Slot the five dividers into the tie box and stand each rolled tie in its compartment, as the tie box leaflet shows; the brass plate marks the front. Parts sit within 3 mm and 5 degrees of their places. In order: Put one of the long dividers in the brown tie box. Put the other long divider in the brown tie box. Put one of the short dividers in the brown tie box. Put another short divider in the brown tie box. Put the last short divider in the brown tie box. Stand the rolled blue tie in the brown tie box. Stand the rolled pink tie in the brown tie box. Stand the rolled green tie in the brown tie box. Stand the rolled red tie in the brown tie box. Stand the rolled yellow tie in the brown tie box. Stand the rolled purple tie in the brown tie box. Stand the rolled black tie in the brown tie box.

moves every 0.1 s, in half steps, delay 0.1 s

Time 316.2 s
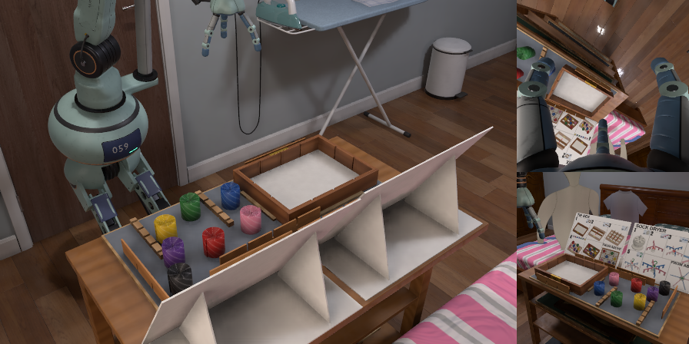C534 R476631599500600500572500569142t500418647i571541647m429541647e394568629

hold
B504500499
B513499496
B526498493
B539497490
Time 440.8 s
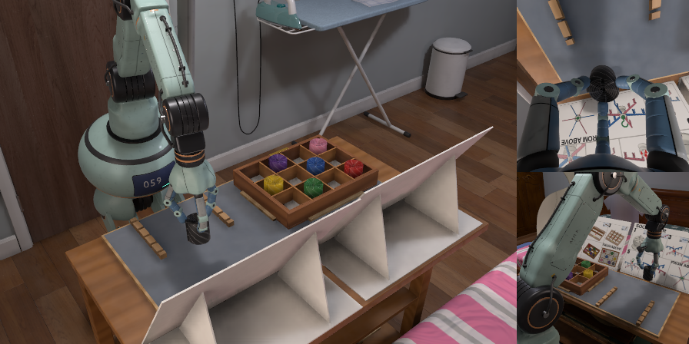C534 R464680475501600499599499487043t500470646i526515646m475515646e431583545

R549500617502500501500
R551500618
R551500618
R549500617
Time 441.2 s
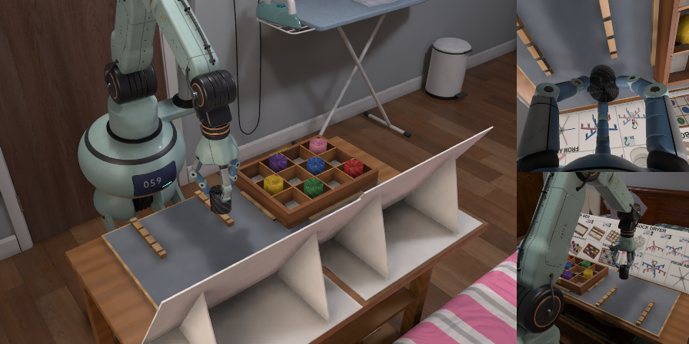C534 R475680501500600499599500487043t500470646i526515646m475515646e431574560

R549500617m507493497
R551500618
R551502618
R550504616
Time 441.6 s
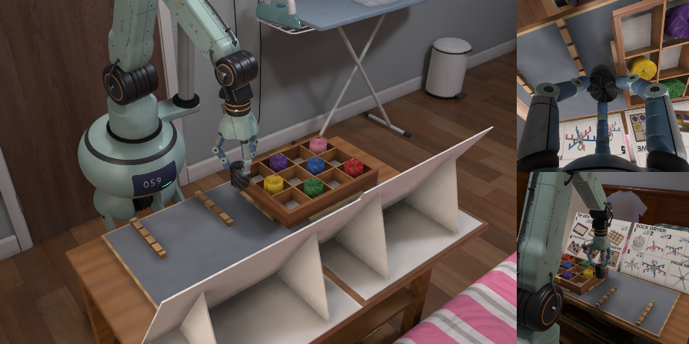C534 R487681530500600499599500487043t500470646i526515646m474514646e429569573

R547512608
R534542575
R516570535
R506568511
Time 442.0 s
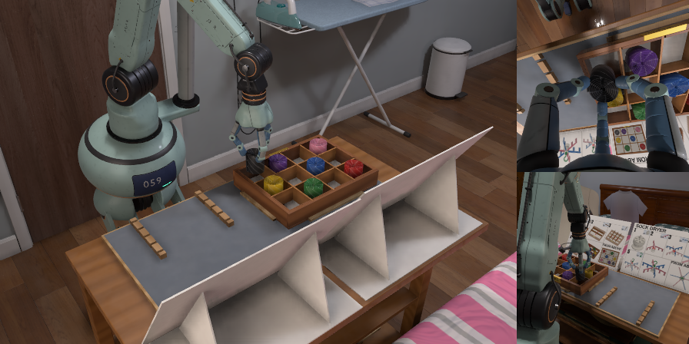C534 R494687546500600499599500487043t500470646i526515646m474514646e432569576

R501548503
R500524500
hold
R500500500
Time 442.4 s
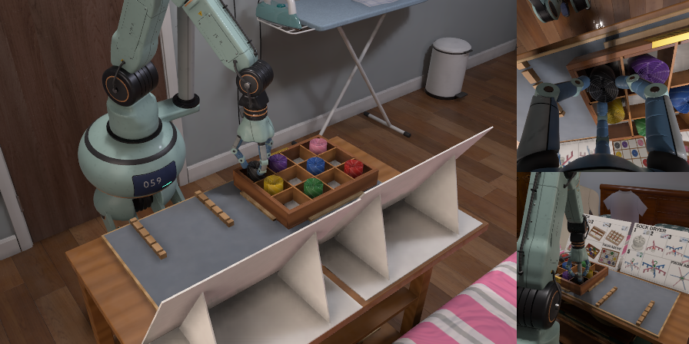C534 R494696547500600500599500487043t500470646i526515646m474514646e438572573

hold
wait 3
R500504500
R500508500
R503510499
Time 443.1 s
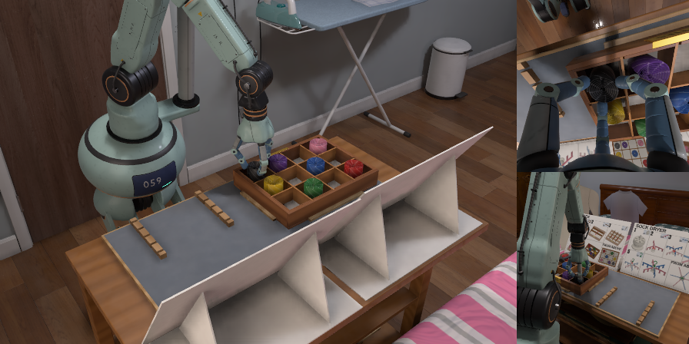C534 R494697547501600500599499487043t500470646i526515646m474514646e438572572

R502510501t500507498i494495498m506495498
R500506500t500502499i498498499m502498499
Rt500499500i501501500m499501500
Rt500497500i503502500m497502500
